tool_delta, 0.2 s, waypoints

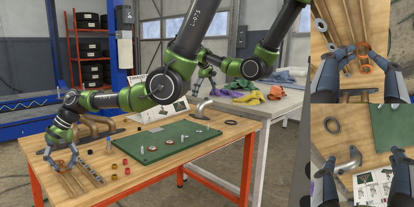R 275 271 1266, 0 100 0, -88 0 -48, 126, tips 0 -75 146, 12 74 147, -12 74 147. L -334 414 737, 0 100 0, -92 0 -39, 28, tips 0 22 146, 12 -23 147, -12 -23 147. Base. Camera 453, 0 25 97, 100 1 0

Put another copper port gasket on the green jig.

R500500500 L500499485500500500485t500486495i500511497m500511496 B500500500
